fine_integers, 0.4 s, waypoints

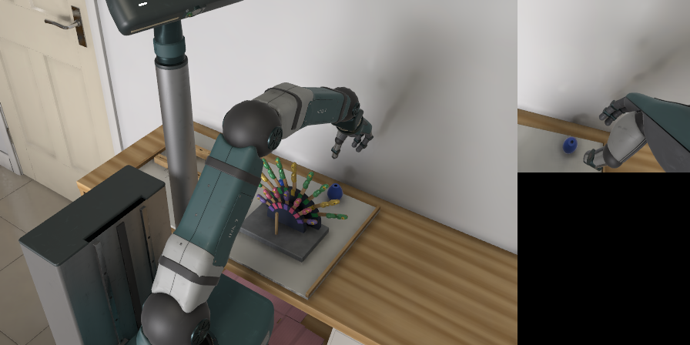R 18 682 208, -26 3 -97, 33 94 -6, 58, tips 15 10 125, 24 83 126, 6 83 126. Base. Camera 532 -421 1075, -46 64 -62, 81 58 0
1819,68231,20794,-4877,-28396,249,5819,1521,1005,12452,2359,8313,12560,609,8335,12558,0,0,0

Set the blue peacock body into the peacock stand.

1980,68228,20794,-4886,-28379,252,5861,1533,967,12453,2374,8298,12557,605,8357,12562,-1103,0,-2
